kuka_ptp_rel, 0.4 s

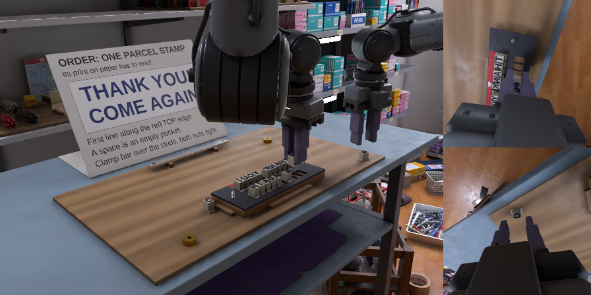R joints -37 4 15 120 -64 -76 -105, 176 -280 865, 0 0 -100, 37 93 0, 32. L joints -1 6 -52 99 -60 -85 21, 208 -61 877, 4 -10 -99, -100 2 -5, 15. Torso joints 595. Base. Camera -245 574 1177, 68 -65 -34, -70 -72 -3

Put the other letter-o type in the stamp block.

R: PTP_REL {A1 -0.21, A2 11.01, A3 -9.84, A4 -4.39, A5 11.79, A6 5.73, A7 -1.49}
L: PTP_REL {A1 3.77, A2 2.43, A3 -5.07, A4 -2.36, A5 3.41, A6 4.38, A7 1.20}
L: GRIP(0.2)
